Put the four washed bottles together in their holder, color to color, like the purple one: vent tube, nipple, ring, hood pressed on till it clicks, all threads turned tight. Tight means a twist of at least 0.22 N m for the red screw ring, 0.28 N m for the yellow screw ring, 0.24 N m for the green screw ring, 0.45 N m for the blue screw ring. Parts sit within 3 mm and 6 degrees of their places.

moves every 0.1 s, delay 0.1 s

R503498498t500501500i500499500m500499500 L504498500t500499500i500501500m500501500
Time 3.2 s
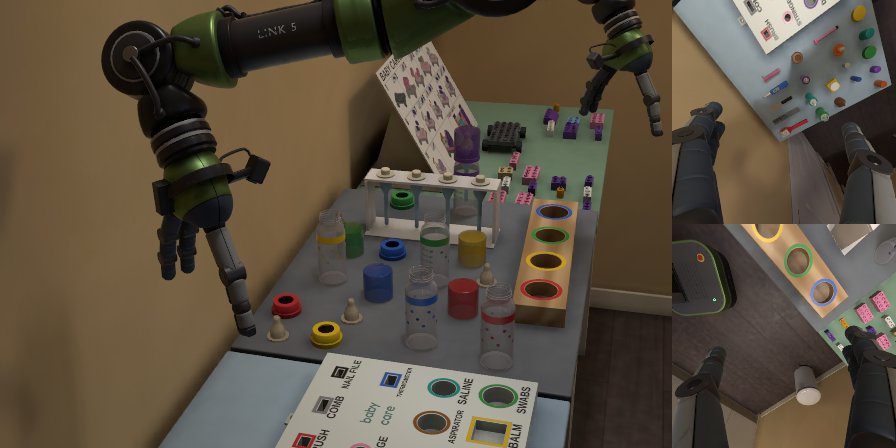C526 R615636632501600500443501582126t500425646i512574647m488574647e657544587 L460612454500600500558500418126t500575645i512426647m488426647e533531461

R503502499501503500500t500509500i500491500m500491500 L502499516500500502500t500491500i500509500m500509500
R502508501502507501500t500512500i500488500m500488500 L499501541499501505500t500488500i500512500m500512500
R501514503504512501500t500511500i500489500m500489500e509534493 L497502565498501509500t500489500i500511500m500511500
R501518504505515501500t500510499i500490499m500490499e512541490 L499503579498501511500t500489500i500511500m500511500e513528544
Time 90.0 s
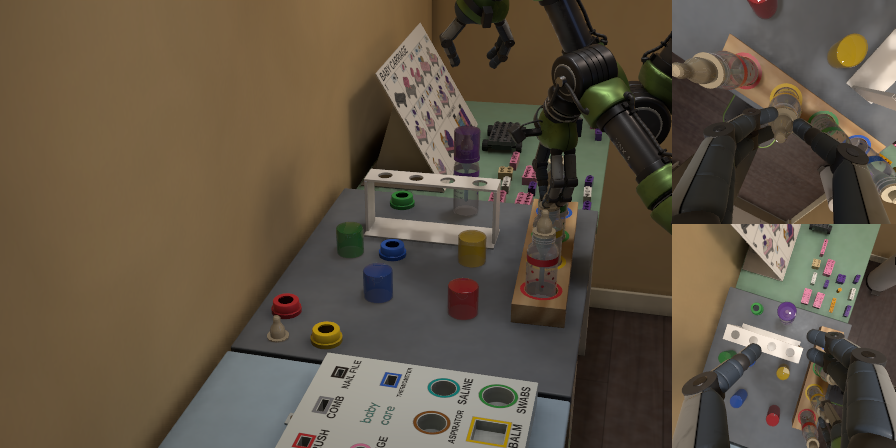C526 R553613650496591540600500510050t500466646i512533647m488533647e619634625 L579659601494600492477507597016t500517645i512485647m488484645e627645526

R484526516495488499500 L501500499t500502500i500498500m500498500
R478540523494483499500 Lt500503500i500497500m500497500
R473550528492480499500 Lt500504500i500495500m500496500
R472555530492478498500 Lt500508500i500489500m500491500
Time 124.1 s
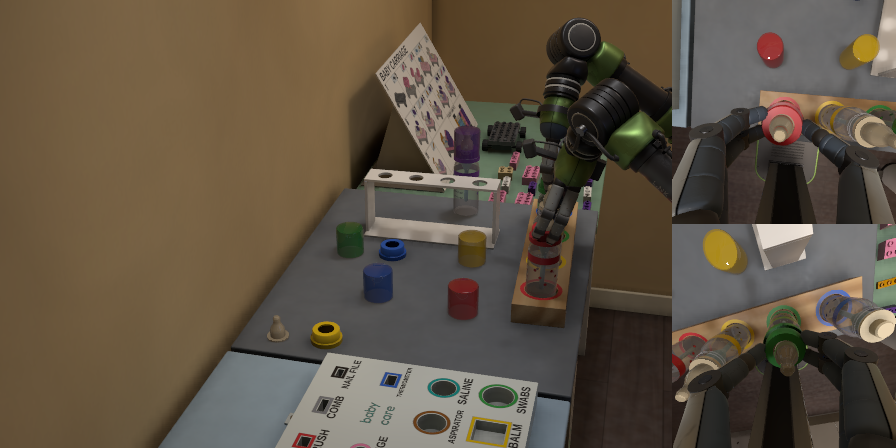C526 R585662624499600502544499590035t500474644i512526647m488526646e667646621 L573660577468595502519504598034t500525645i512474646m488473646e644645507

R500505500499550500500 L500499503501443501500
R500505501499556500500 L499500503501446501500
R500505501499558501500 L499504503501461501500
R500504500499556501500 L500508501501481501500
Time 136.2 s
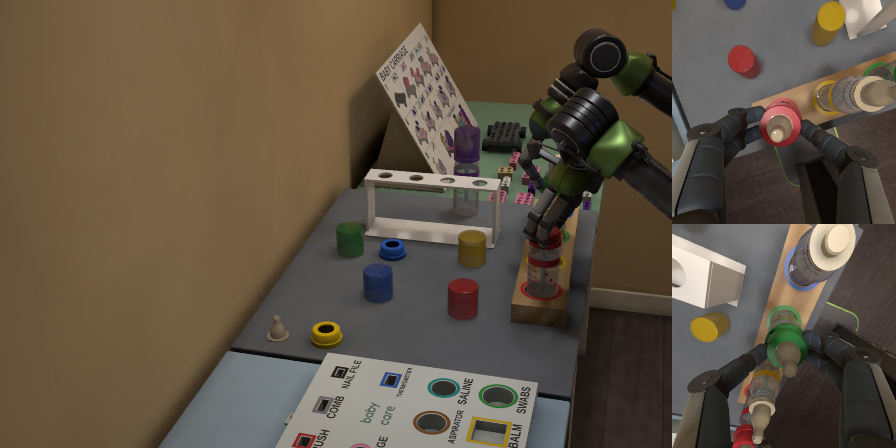C526 R585662624502600502599497517034t500476643i512527646m488528646e677645621 L574663578472594517565506576035t500523643i512472646m488471644e641646510

R498499501t500499500i500499500m500499500 L500498500t500499500i500501500m500501500
Ri500501500m500501500 L500497500t500502500i500499500m500499500
R499496500t500498500i500503500m500503500 L500495500t500503500i500498500m500497500
R501483500t500497500i500504500m500504500 L501483500t500503500i500497500m500496500
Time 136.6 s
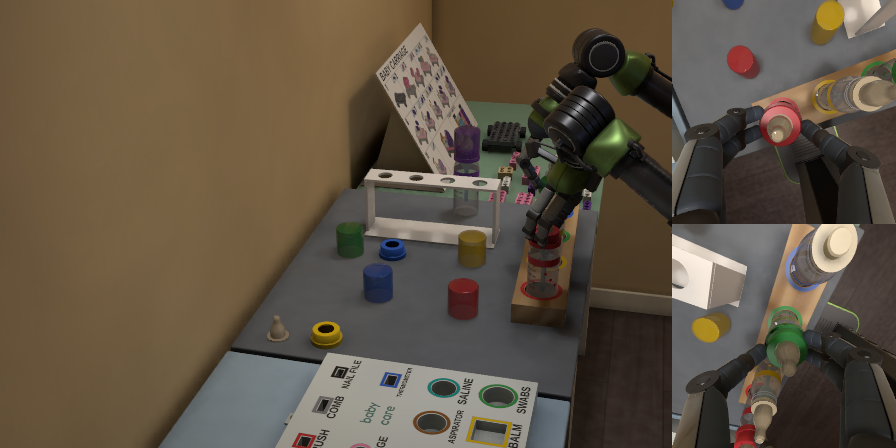C526 R585662625502600502599497516038t500474644i512529647m488529646e677646621 L573662578473595517566505575039t500526644i512470647m488470644e641646511

R502466499t500493501i500507500m500507500 L501467500501500499500
R501449500500499500500t500492501 L500455502501495499500t500503500i500498500
R495441500500498500500t500493501i500504500m500504500 L495453504500488499500t500504501m500500501
R476451503499497500500 L487465506500483499500t500505501m500501502
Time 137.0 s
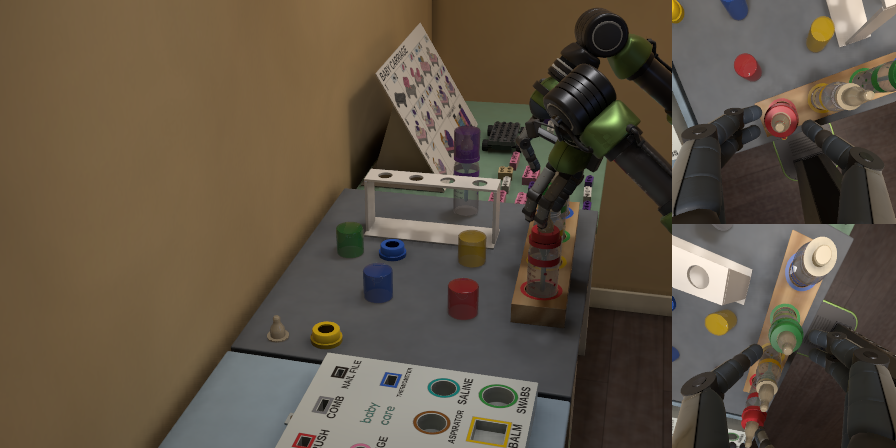C526 R585651624502600502599498517051t500467644i512535647m488535646e672646621 L573652578474595518564503576045t500529644i512468647m488467644e637646513

R455467505498497500500t500497501 L477481506499479499500t500504501
R439487507497497499500 L464496503499478498500t500503501
R432500507496497499500 L454505501499477498500m500500501
R430510507496498500500 L444510498499477497500
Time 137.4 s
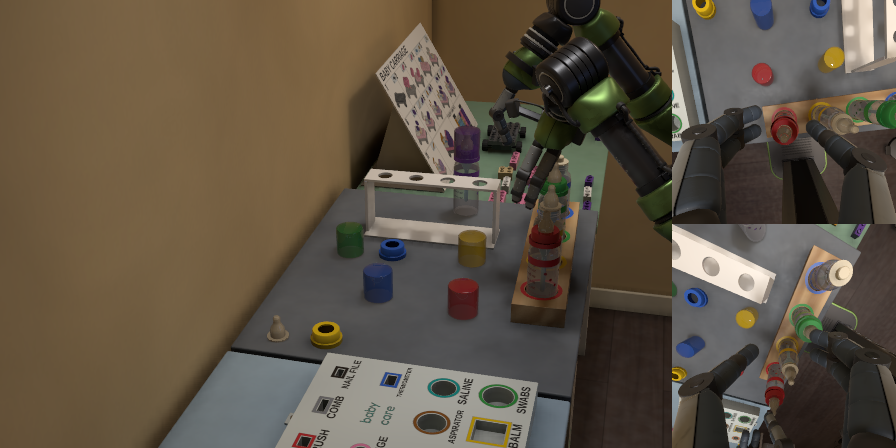C526 R570641626502600500598498520056t500463645i512536647m488536646e650645623 L565645579472595511545503589049t500534645i512468647m488468646e628646519

R431515507496499501500 L440514496499477497500
R432518506497500501500 L436516494500477497500
R432521507497500501500 L435517493500477497500
R432523507497500501500 L434517493500477497500
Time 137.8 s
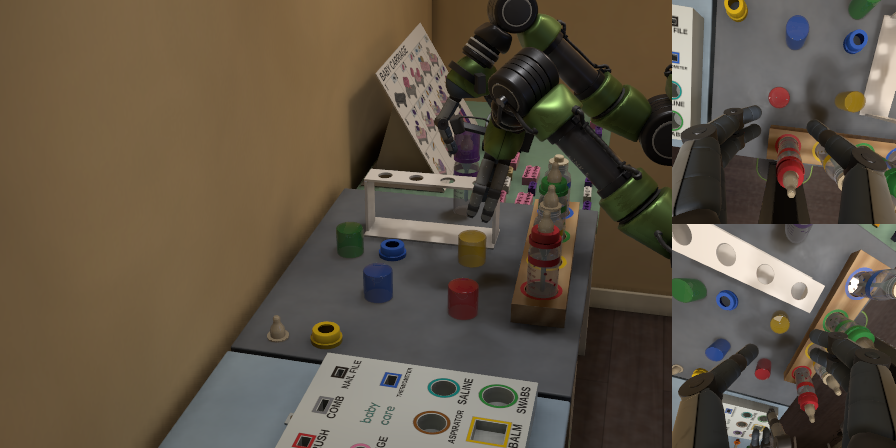C526 R547645628503600496598498522056t500463645i512536647m488536646e634641625 L545650578475597503521503598050t500534645i512468647m488467647e619645524

R433525507496501501500 L434517492500477497500
R434527507 L435518491500477497500
R435529507497502501500 L436518490501477498500
R436532506497503501500 L438518490501477498500
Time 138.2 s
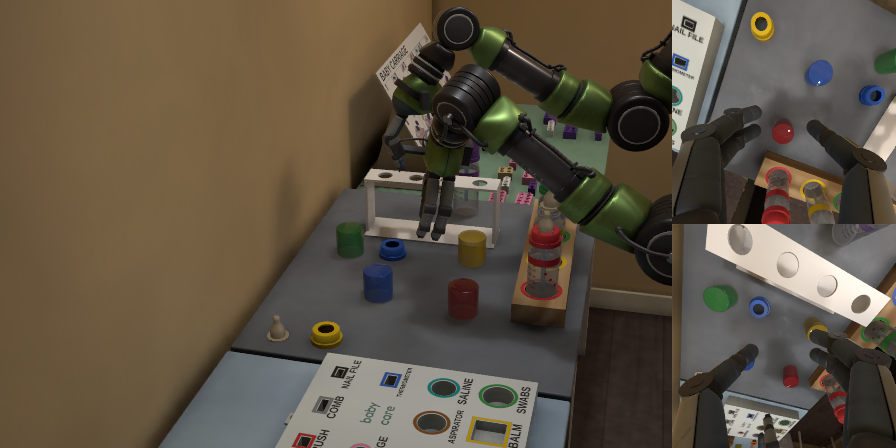C526 R525653630504600492598498521056t500463645i512536647m488536646e620634627 L523656575479598497495502600050t500534645i512468647m488467647e607642528

R438535506497504501500 L439517489501477498500
R440538506497505502500 L440517489501477498500
R444541506497506502500 L441517489501477498500
R457544505498505502500 L442517489502477498500
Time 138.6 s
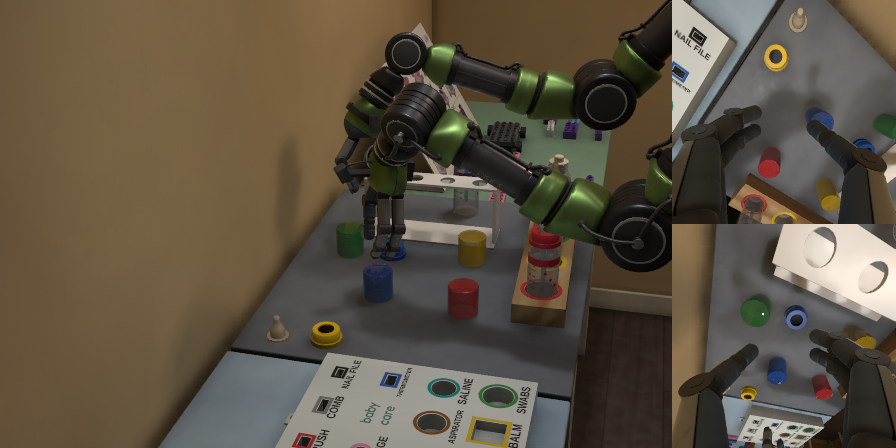C526 R504665631503599488599499517056t500463645i512536647m488536646e606625629 L503662571484598493469502595050t500534645i512468647m488467647e595637530

R472544503499504501500 L443517489502477498500
R487533501 L444517489502477499500
L445518489502477499500
R500506500500501502500 L445519489502477499500
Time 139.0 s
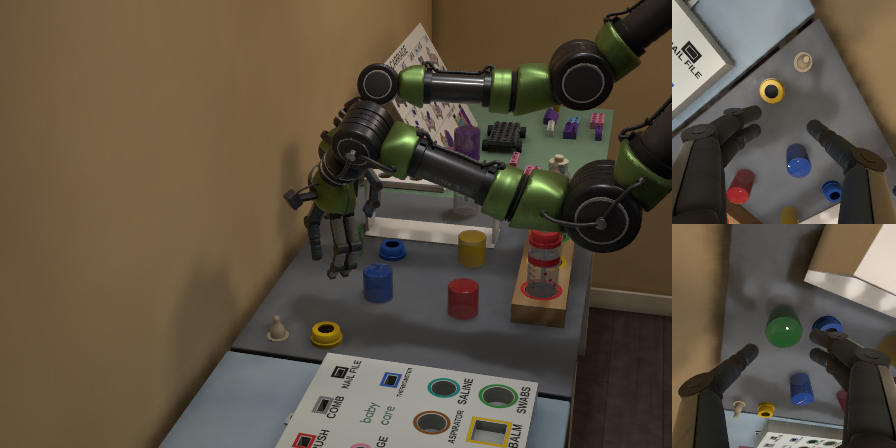C526 R494677632503599486599499513056t500463645i512536647m488536646e597616631 L484668567490599491446501584050t500534645i512467647m488467647e583630532

L447521489502478499500
L457526491502482500500
R501500500500500500500 L470529494502487501500
L484525496501492501500
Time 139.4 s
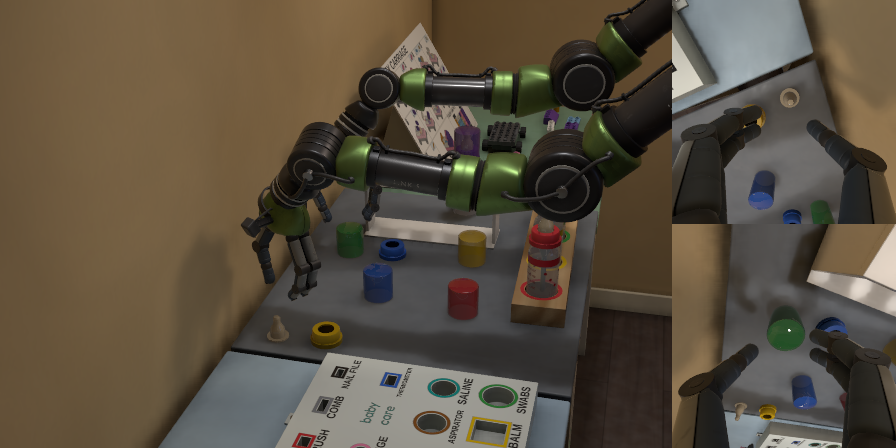C526 R494678632501599486599500512056t500463645i512536647m488536646e597616631 L467675564494599492427501569050t500534645i512467647m488467647e569619533

L494517498
hold
L502503500
R502499500
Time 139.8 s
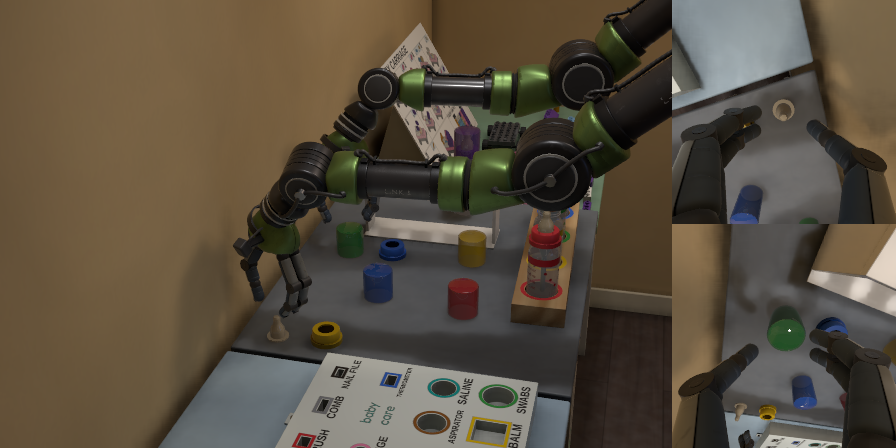C526 R494678632502599486599500513056t500463645i512536647m488536646e597616631 L464681563493599492424500565050t500534645i512467647m488467647e565615534

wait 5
L502498500
hold
hold
hold
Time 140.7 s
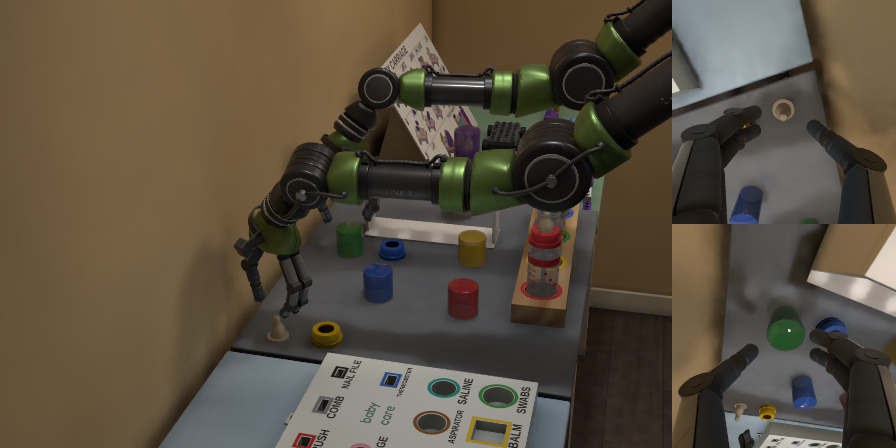C526 R494678632502599486599500513056t500463645i512536647m488536646e597616631 L465681563493599492424500565050t500534645i512467647m488467647e565615534

R502508500 L502511501t500496500i500504500m500505500
R503518500 L502523502t500495500i500505500
R503526500 L502533502t500495500i500505500m500506500
R502527500 L501533502t500495500i500505500m500506500
R502519500 L502524501t500495500i500505500
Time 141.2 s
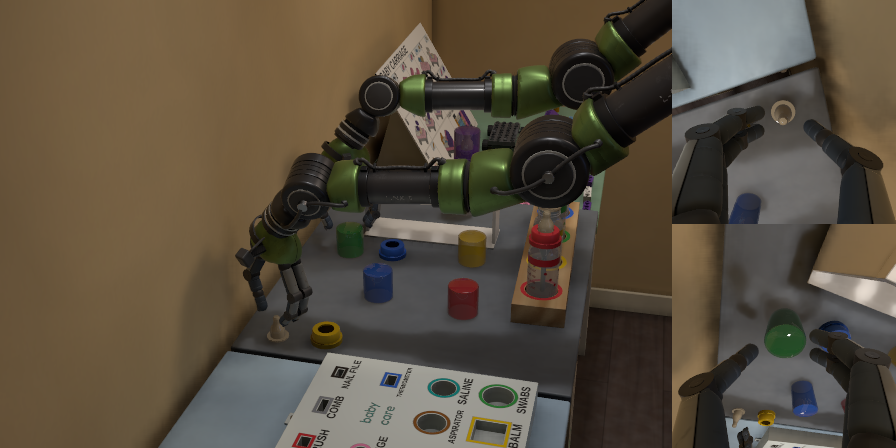C526 R494683632502599486599500513056t500463645i512536647m488536646e596616631 L465687564493599492424500565041t500530645i512471647m488472647e564613535

L502512500t500497499i500502499m500503499
R502502500 Lt500489497i500508498m500509497
Lt500497499i500502499m500503499
Lt500493498i500506499m500507499
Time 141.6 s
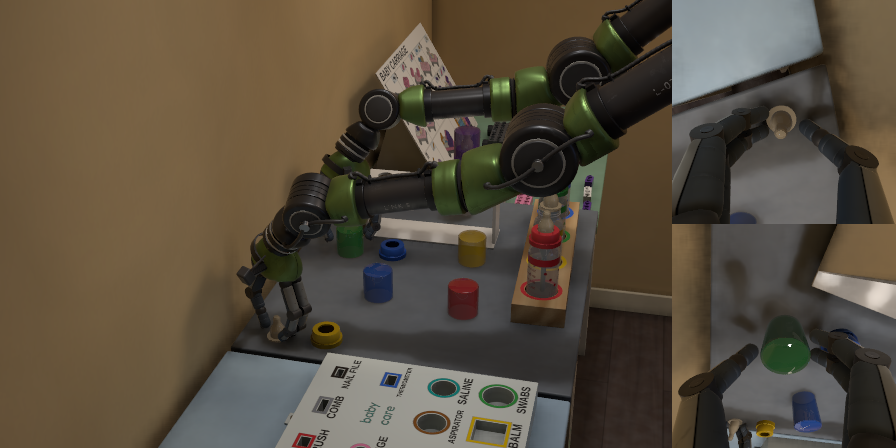C526 R494688632502599486599500513056t500463645i512536647m488536646e596615631 L464694564493599492424500565030t500524644i512476646m488477646e561610535

Lt500504502i500498501m500496501
Lm500496501
Rt500504500i500496500m500496500 Lt500500502i500501501m500501501
Rt500505500i500495500m500495500 L502498499t500497501i500503501
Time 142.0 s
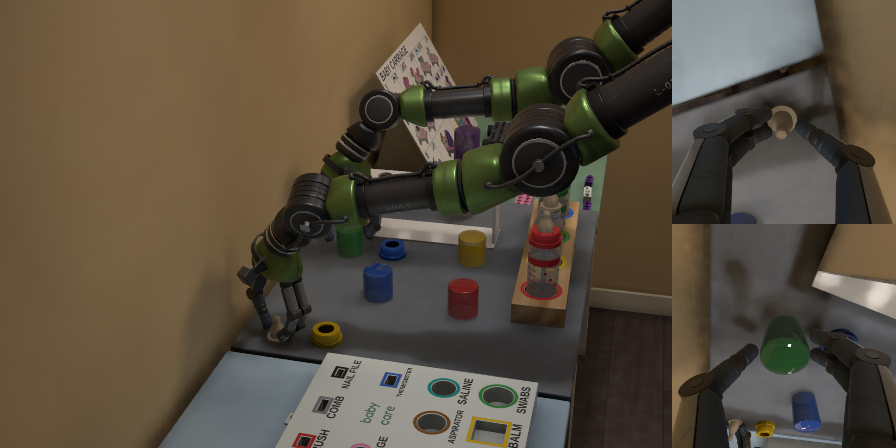C526 R494688632502599486599500513056t500463645i512536647m488536646e596615631 L464694564493599492424500565027t500523645i512478646m488479646e561610535

R501498500t500505500i500495500 Lt500495500
Rt500505500i500495500m500495500 Lt500495500i500504500m500505500
R501498500t500505500i500495500m500495500 Lt500495500i500505500m500504500
R502498500t500501500i500499500m500495500 L502499499t500495500i500505500m500505500
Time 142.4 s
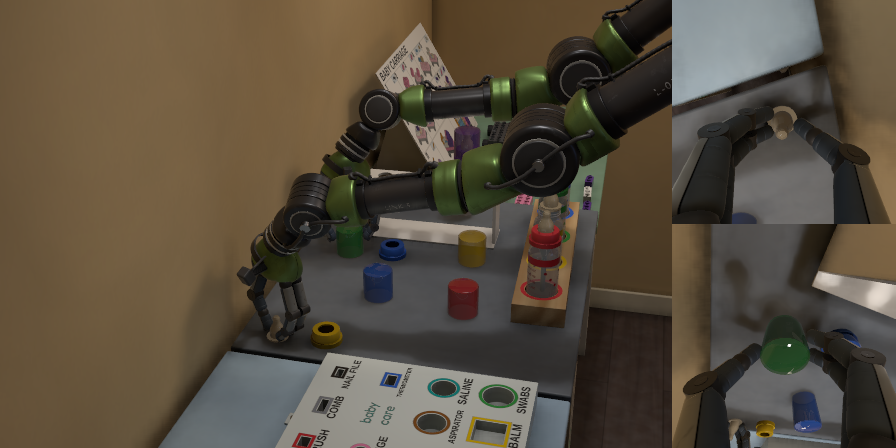C526 R494688632502599486599500513046t500468646i512531647m488531646e595615631 L464694564493599492424500565020t500519646i512481647m488482646e561610535

Rt500503500i500498500m500499500 Lt500499500i500501500m500501500
Rt500507498i500495499m500496499 Lt500495498i500503499m500504499
R502496500t500512497i500492498m500493498 L504498500t500491496i500506497m500507497
R502483500i500491498m500492498 L510489505500502500500t500488495i500508497m500509497
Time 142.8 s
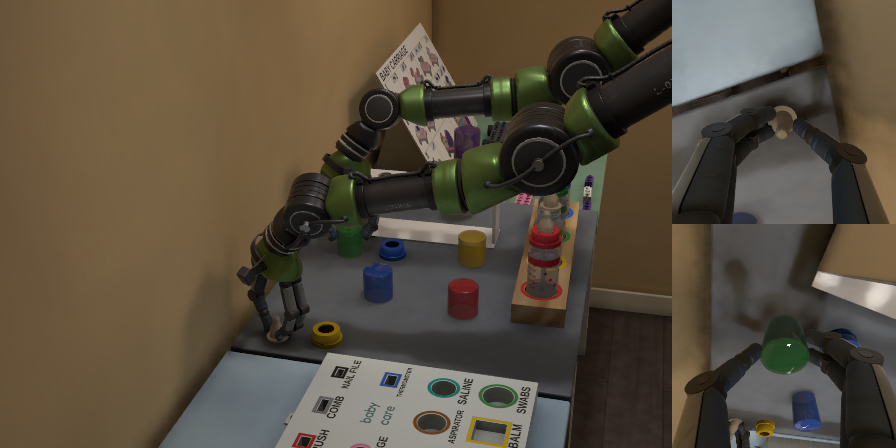C526 R494688633502599486599500513044t500469646i512530647m488530647e595615631 L464693564493599492424500565017t500517646i512483647m488483647e561610535

R504467501t500511497i500490498m500491498 L519479511500504500500i500508497
R509450505500501500500 L533470519500506500500i500509497
R517441510t500510498 L546467526500508500500m500509497
R525438517501502500500 L554467531500510500500
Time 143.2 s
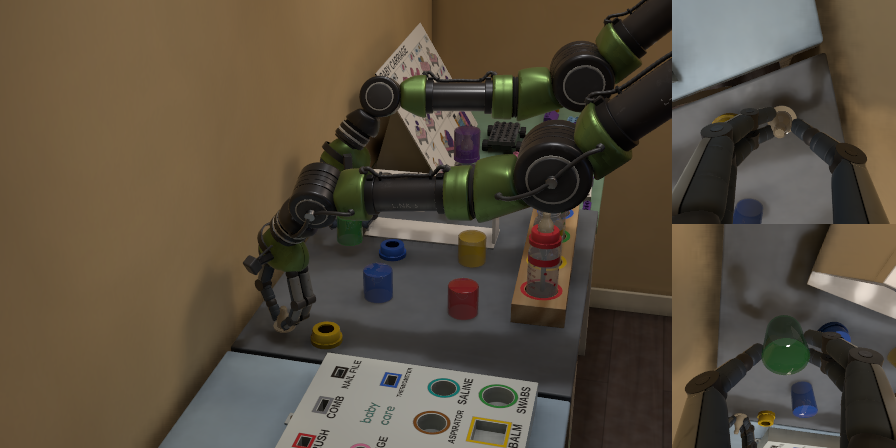C526 R495680633502599486599500512041t500471645i512529646m488529646e598617631 L469689566493599492426500568015t500515645i512483647m488484646e568618535

R532442523501503500500 L556468534500511500500
R538448528501504500500 L555469535500511500500
R542453532501505500500 L555471535500511499500
R546459534502505499500 L556472535500511499500
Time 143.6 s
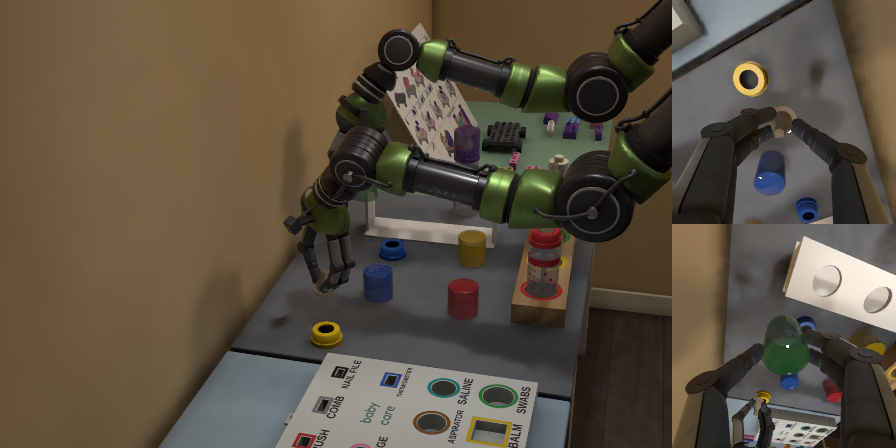C526 R504661640500599487600501509041t500471645i512529646m488529646e605623633 L486678577492599493435500576015t500515645i512483647m488484646e583629536

R549464536502505499500 L556473535500511499500
R552468538502505499500 L557474535500511500500
R553472539501505499500 L557476535500511500500
R554476540501505499500 L558478535500511500500
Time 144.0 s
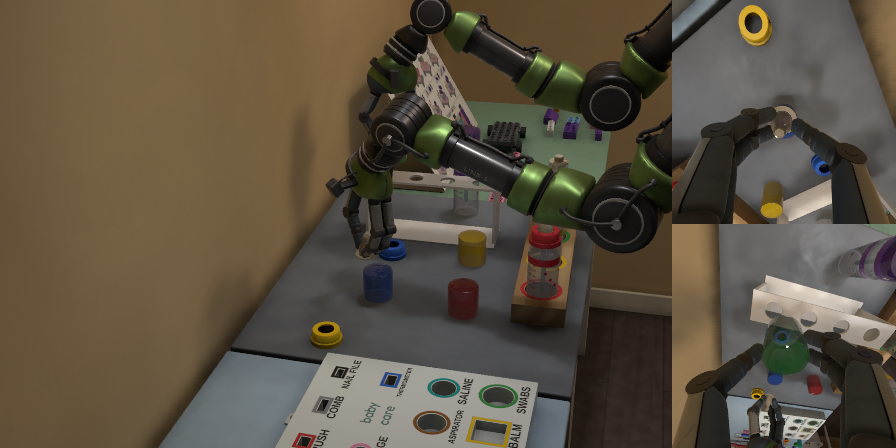C526 R519648651499599489600501504041t500471645i512529646m488529646e612629636 L504669589491599494444500583015t500515645i512483647m488484646e593634538

R555479541502506499500 L558480536500511499500
R555482542502506499500 L559482536500511499500
R555486542502506499500 L559484536500512499500
R555491542502506499500 L559486536500512499500
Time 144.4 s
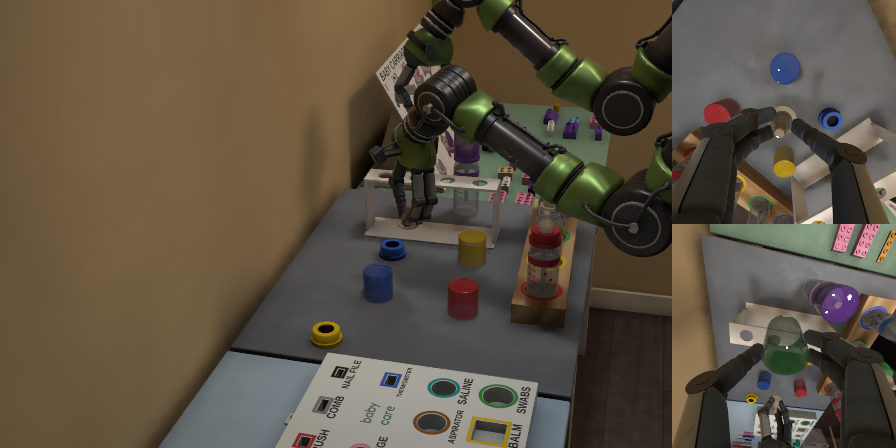C526 R536641665499600491600501497041t500471645i512529646m488529646e620633641 L522663601490599495455500589015t500515645i512483647m488484646e601637540

R556496543502506499500 L559487536500512499500t500492497m500508497
R556502543502506499500 L559487536500511499500t500493498i500508498m500507498
R556507542502506499500 L559487536500511500500t500494498i500507498m500506498
R555510542503506499500 L559487536500511500500
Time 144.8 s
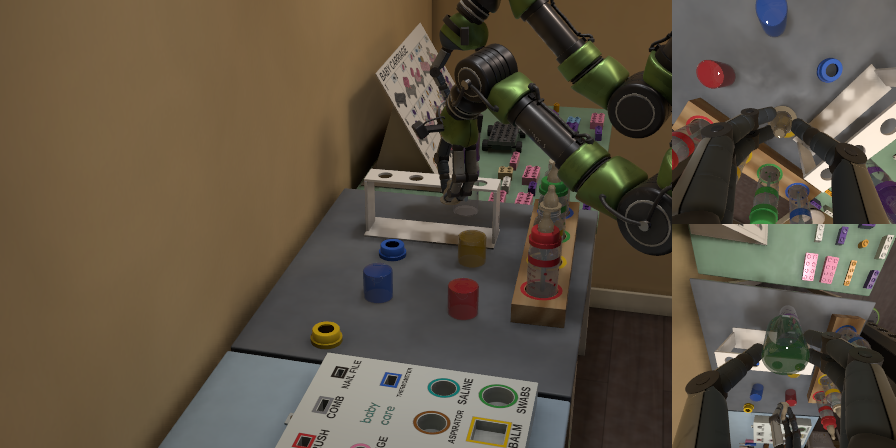C526 R554639680499600493600501490041t500471645i512529646m488529646e629636645 L541658614490599496468500595015t500516645i512483647m488484646e607639543

R555511541503506499500 L559487536500512500500
R555511541503506499500 L559486536500512499500
R555511541502506499500 L559485536501512499500
R555509541502506500500 L559485536501512499500
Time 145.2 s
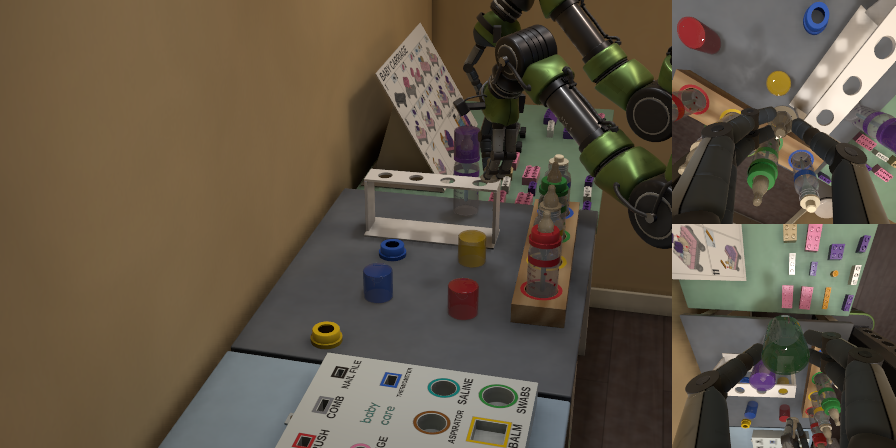C526 R571643694499600495599500483041t500471645i512529646m488529646e639639646 L560654626489599497480501598015t500516645i512484647m488484646e612639547

R556509542502506499500 L559486536501511499500
R556508542502506499500 L559486535500511500500
R555508541503506499500 L557487534500511500500
R550507537502505499500 L548495528500510500500
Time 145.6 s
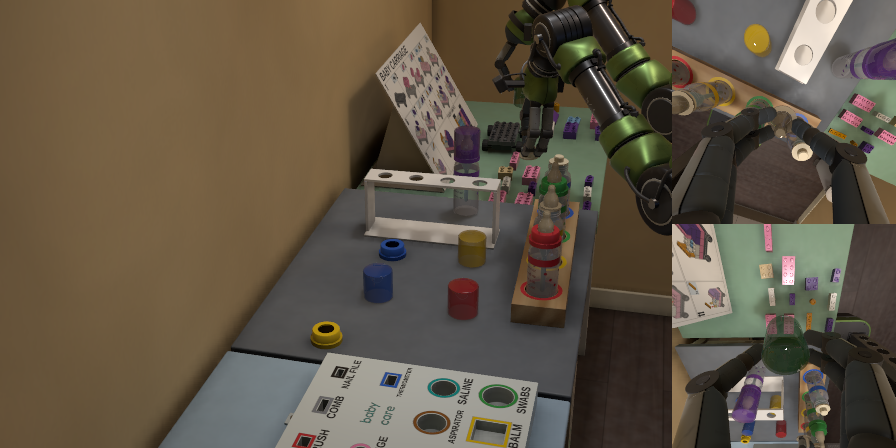C526 R589646708499600497597500477041t500471645i512529646m488529646e647641648 L579650639489599499493500600015t500516645i512484647m488484646e617637553

R544506531502504499500 L536505520
R529504520 L521510511501504499500
L509509504
R505500502501501500500 L503506500
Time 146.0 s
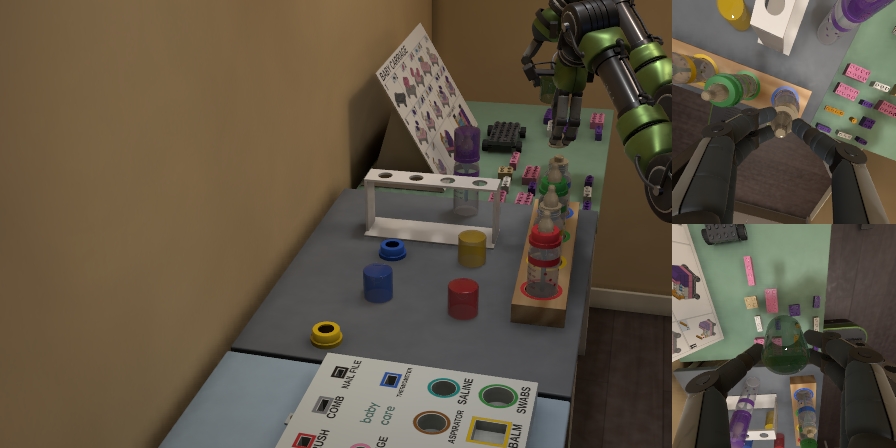C526 R604648720499600499596500472041t500471645i512529646m488529646e651641650 L592650647489599500502501600015t500516645i512484647m488484646e620636557

hold
L500501499500500500500
hold
hold
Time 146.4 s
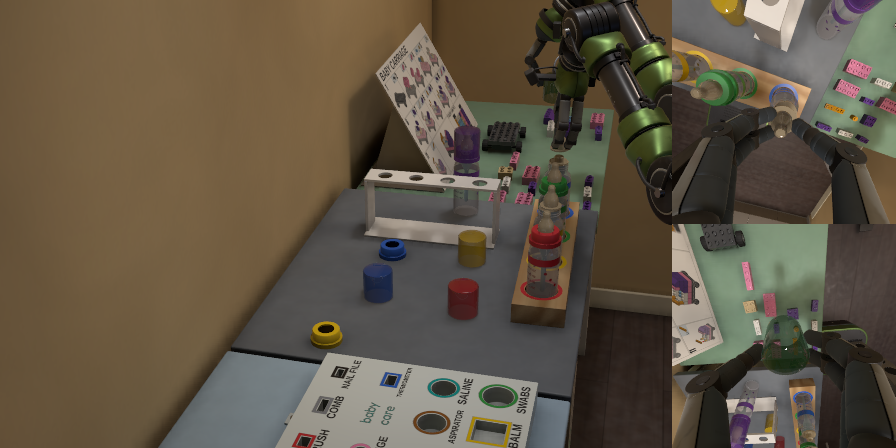C526 R605649721500600500596500471041t500471645i512529646m488529646e652641650 L593652648490599500503500600015t500516645i512484647m488484646e621636556

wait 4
R500498498 L500499498
hold
hold
L500500498
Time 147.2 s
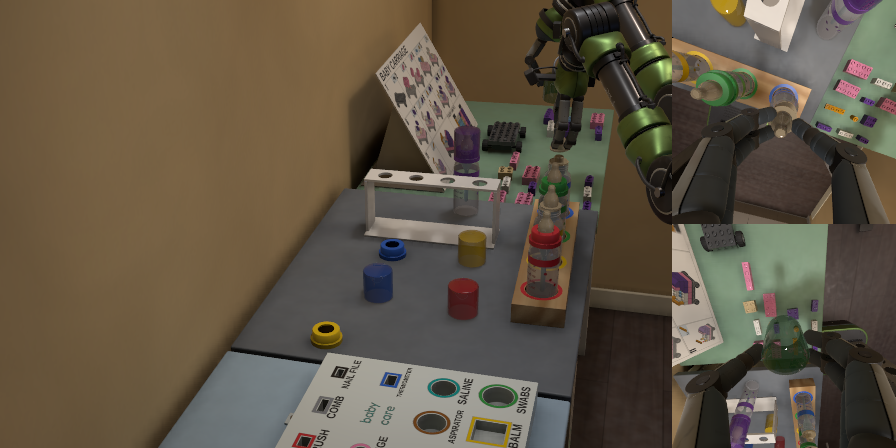C526 R605648721500600500596500471041t500471645i512529646m488529646e652641650 L593652648490599500503500600015t500516645i512484647m488484646e621636557

hold
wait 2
L502501500499500502500
L503503501498500504500
L504509502498500506500
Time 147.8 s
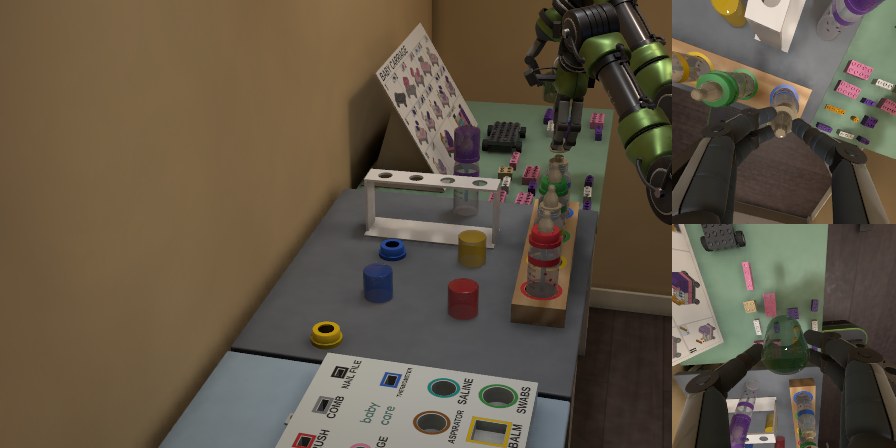C526 R605648721500600500596500471041t500471645i512529646m488529646e652641650 L593652647489599499503501600015t500516645i512484647m488484646e621636556

L503514502498500506500
L503518501498500504500
L502516500
L501511499
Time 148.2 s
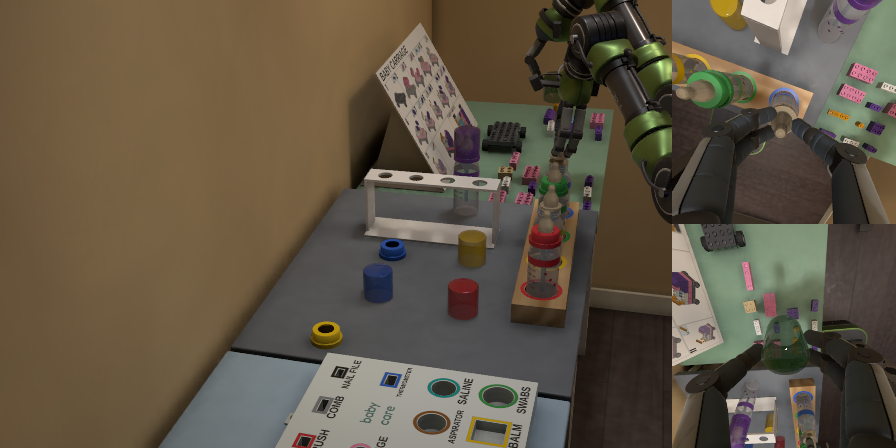C526 R605648721500600500596500471041t500471645i512529646m488529646e652641650 L593657648483599497503504600015t500516645i512484647m488484646e622636556

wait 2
Lt500493498i500508497m500507498
Lt500492497i500509496
Lt500490497i500510496m500508497
Lt500495499i500505499m500504499
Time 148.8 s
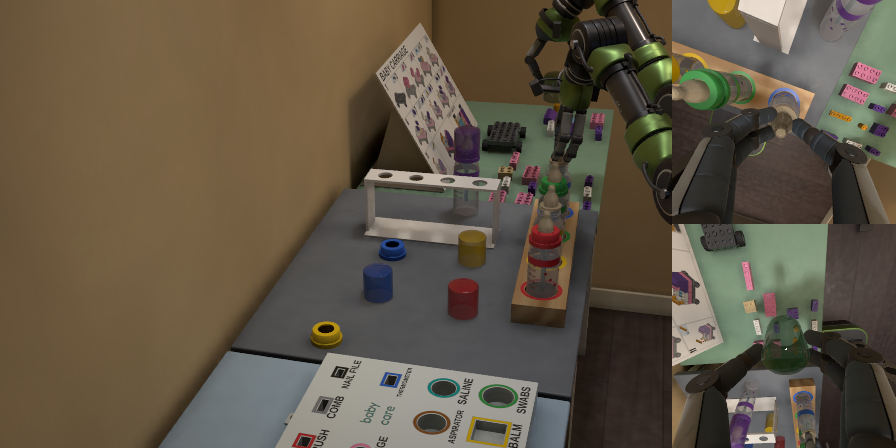C526 R605648720500600500596500471041t500471645i512529646m488529646e652641650 L593658648483598496503504600015t500516645i512484646m488484646e623637556

L500499499t500500499i500499501m500500501
L501498499t500501499i500498500m500498500
Lt500503500i500497500m500497500
Lt500504500i500496500m500496500
Lt500508500i500492500m500492500
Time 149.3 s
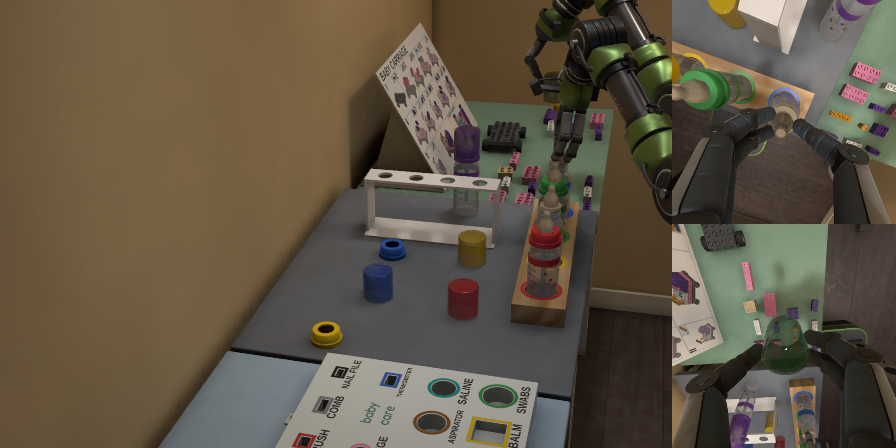C526 R605649721500600500596500471041t500471645i512529646m488529646e652641650 L593658649483599496503504600019t500518645i512482647m488483646e623637556

L500490498t500515500i500485500m500484500
L500474499t500515500i500485500m500485500
L498456497m500489500
L495443493500499500500
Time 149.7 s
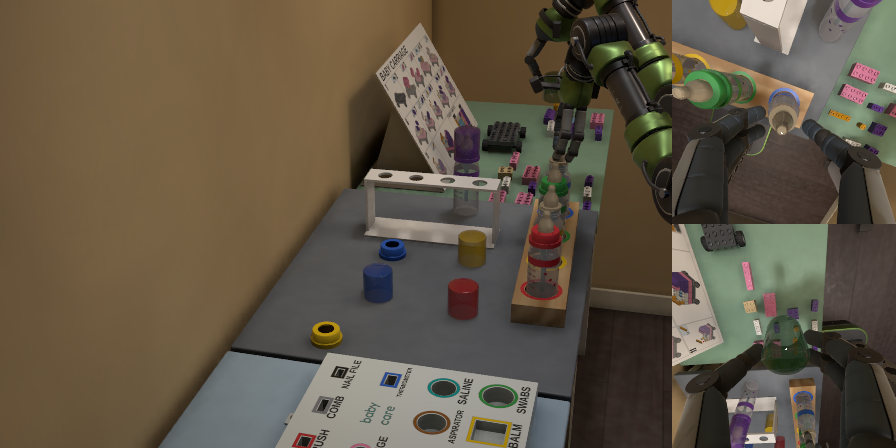C526 R605648721500600500596500471041t500471645i512529646m488529646e652641650 L593656648483598497503504600045t500532645i512469647m488469647e622636557

L486446482500498499500
L474461467501497498500
L464482453501495497500
L459498444501495496500
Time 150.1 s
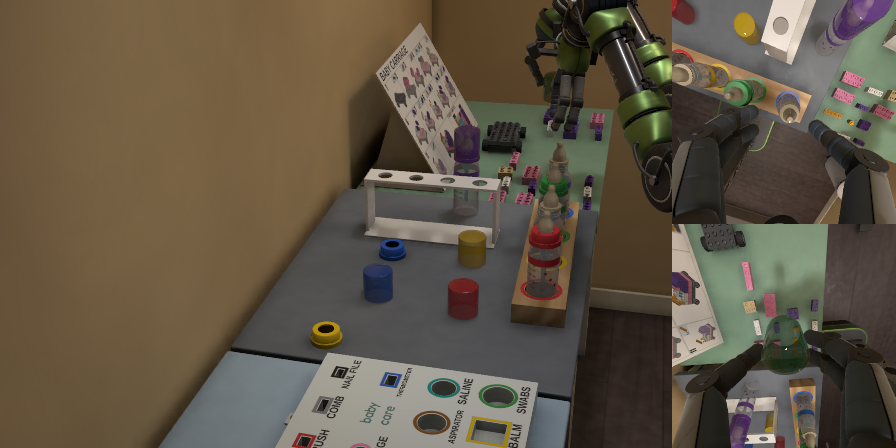C526 R605649721499600500596500471041t500471645i512529646m488529646e652641650 L590639644484599497501503600055t500536645i512464647m488465647e619634561

L458508441500494496500
L459513441500494496500
L460516442500494496500
L460518443500494497500
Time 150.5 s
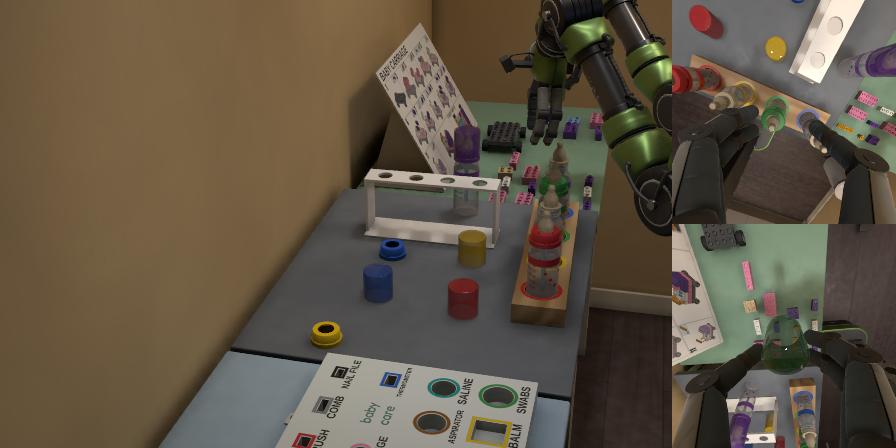C526 R605648720500600500596500471041t500471645i512529646m488529646e652641650 L576640626489599497495502600055t500536645i512464647m488465647e615638550

L460520444501494497500
Rt500509499m500491498 L459522444501494497500
L460525445501494497500
L460527445501494497500
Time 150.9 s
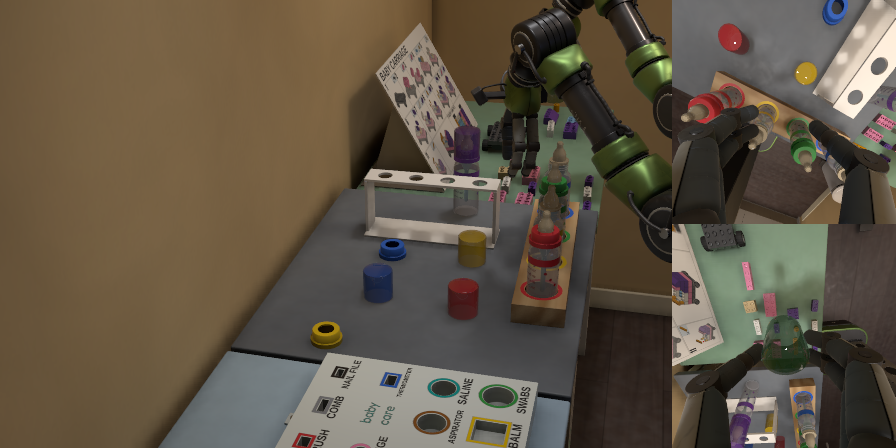C526 R605648721499600500596500471041t500471645i512529646m488529646e652641650 L563646608493600498488501599055t500536645i512464647m488465647e614642538

L461529447501494497500
L461532448501494497500
L464537451501495497500
L467543455501495497500
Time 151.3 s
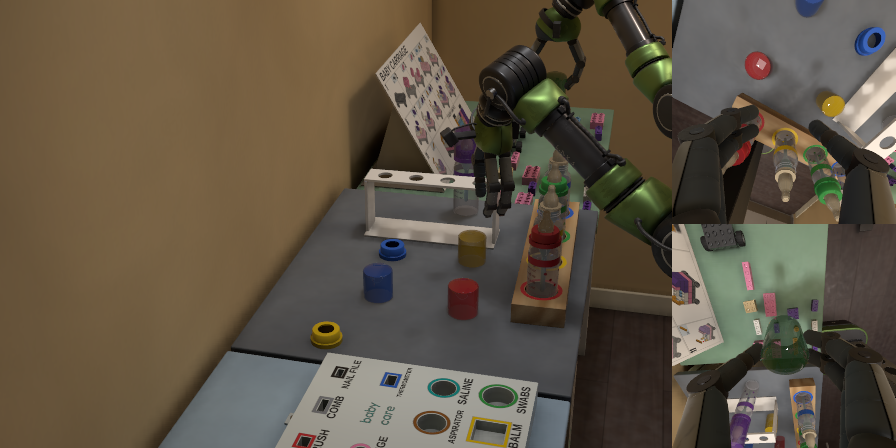C526 R605648721499600500596500471041t500471646i512529646m488529646e652641650 L550656590497600499482501598055t500536645i512464647m488465647e615644529

L474549464
L483551477
L492543488500499500500
L498527495
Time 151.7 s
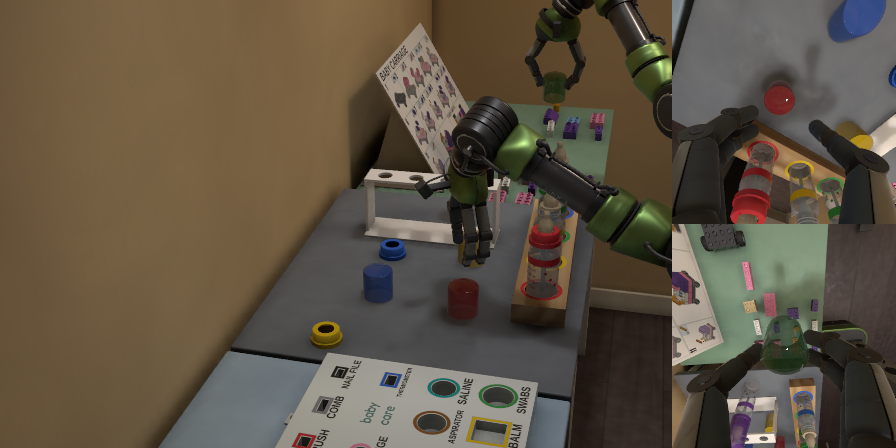C526 R605648720500600500596500471041t500471646i512529646m488529646e652641650 L541671578500600500478500597055t500536645i512464647m488465647e617644524

hold
hold
hold
hold
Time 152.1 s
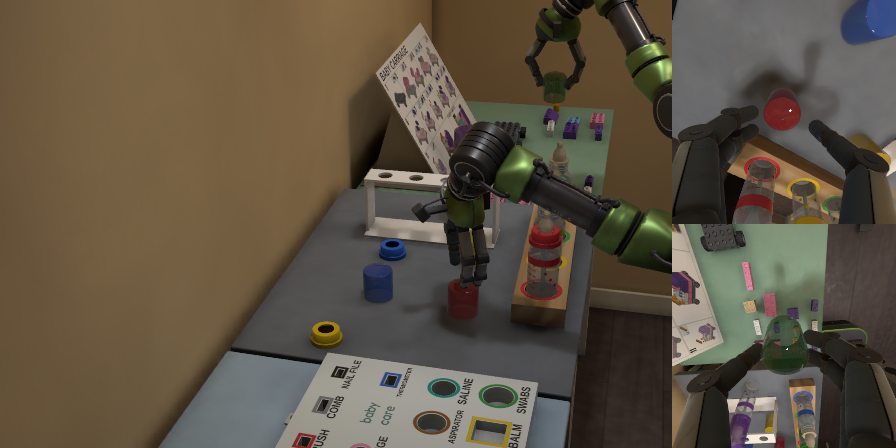C526 R605648721500600500596500471041t500471646i512529646m488529646e652641650 L540678577500600500477500597055t500536645i512464647m488465647e619645523

L501509499
L501519499
L501527498
L501528498
L501520498
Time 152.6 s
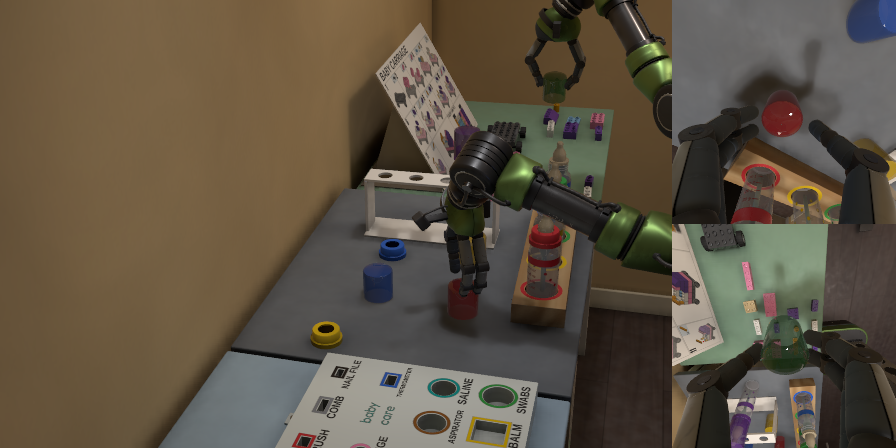C526 R605648721500600500596500471041t500471646i512529646m488529646e652641650 L540683577500600500477500597055t500536645i512464647m488465647e620645522

hold
hold
hold
hold
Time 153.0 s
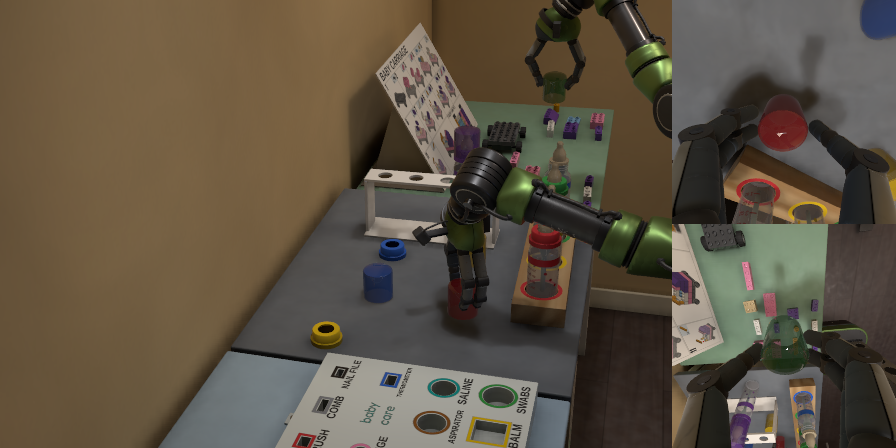C526 R605648721500600500596500471041t500471646i512529646m488529646e652641650 L540688577500600500477500597055t500536645i512464647m488465647e621645522

R498494486500497500500 Lt500495500i500505500m500505500
R495490472499495500500
R491487455498491500500 Lt500495500i500505500m500505500
R489487444498489500500 Lt500495500i500506500m500505500
R487488436497487501500 Lt500501500i500506500m500505500
